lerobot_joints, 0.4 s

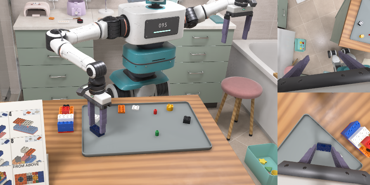R joints 93 78 -97 94 -90 85 93, 426 -478 36, 0 0 -100, -98 -22 0, 64. L joints 137 58 -103 107 -58 109 -129, 364 288 297, 0 0 -100, 0 -100 0, 128. Torso joints 344. Base. Camera 1511 -936 838, -75 45 -48, 49 87 5
{"right_j1.pos": 92.5, "right_j2.pos": 78.3, "right_j3.pos": -97.3, "right_j4.pos": 94.4, "right_j5.pos": -90.1, "right_j6.pos": 85.1, "right_j7.pos": 93.4, "right_grip.pos": 50, "left_j1.pos": 137.5, "left_j2.pos": 58.5, "left_j3.pos": -103.1, "left_j4.pos": 106.9, "left_j5.pos": -58.0, "left_j6.pos": 109.0, "left_j7.pos": -129.0, "left_grip.pos": 100, "t1.pos": 344.2, "forward.pos": 0.0, "left.pos": 0.0, "turn_left.pos": 0.0}

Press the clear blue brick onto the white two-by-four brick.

{"right_j1.pos": 93.1, "right_j2.pos": 78.4, "right_j3.pos": -96.8, "right_j4.pos": 94.6, "right_j5.pos": -89.9, "right_j6.pos": 86.1, "right_j7.pos": 93.5, "right_grip.pos": 36, "left_j1.pos": 137.5, "left_j2.pos": 58.5, "left_j3.pos": -103.1, "left_j4.pos": 106.9, "left_j5.pos": -58.0, "left_j6.pos": 109.0, "left_j7.pos": -129.0, "left_grip.pos": 100, "t1.pos": 344.3, "forward.pos": 0.0, "left.pos": 0.0, "turn_left.pos": 0.0}
